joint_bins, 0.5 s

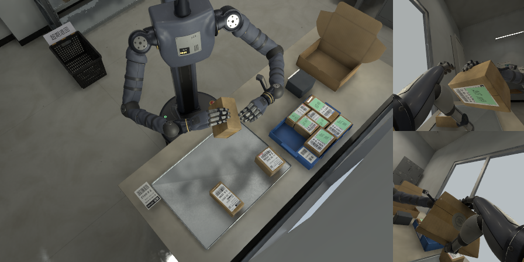R joints 38 27 -34 98 119 -48 -54, 512 17 292, 1 85 -53, 18 52 84, 96, tips 16 -14 121, 21 111 120, 4 110 123, -13 110 120, -28 105 102. L joints 25 46 -26 104 134 -37 -48, 528 112 284, 12 -89 -45, -53 32 -78, 96, tips 15 31 111, 21 -124 112, 4 -125 113, -12 -126 109, -29 -121 89. Torso joints 703. Base. Camera 1145 -237 1426, -46 11 -88, 30 95 -4

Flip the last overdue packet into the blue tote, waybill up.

126 102 155 88 187 70 99 253 127 128 128 128 128 128 128 127 128 129 127 128 128 128 128 82 86 168 170 141 148 70 255 128 128 128 128 128 128 128 128 128 128 128 128 128 128 128 128 128 128 128
